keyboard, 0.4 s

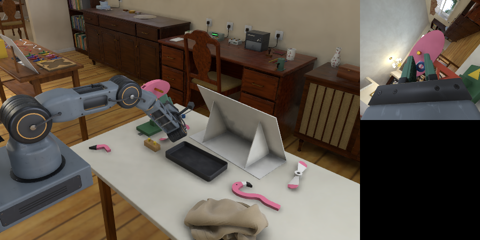R -61 575 1268, -28 -40 87, 51 71 49, 21. Base. Camera 1556, 0 47 88, 100 -1 0

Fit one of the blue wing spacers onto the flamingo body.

> a1 r2 w4 i1 x21
